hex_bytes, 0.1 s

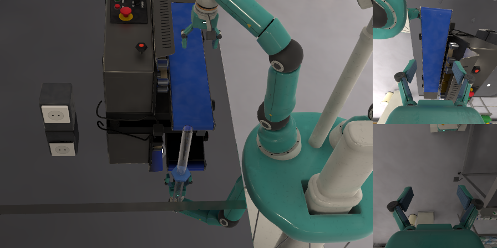R 769 1081 1518, 0 100 0, -100 0 -7, 96. L 134 1002 1096, -2 100 1, -99 -2 -11, 81. Camera 1380, 7 78 62, 100 -9 0

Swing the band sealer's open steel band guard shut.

8008008008008008000007D088F7BD7BB7E475C934
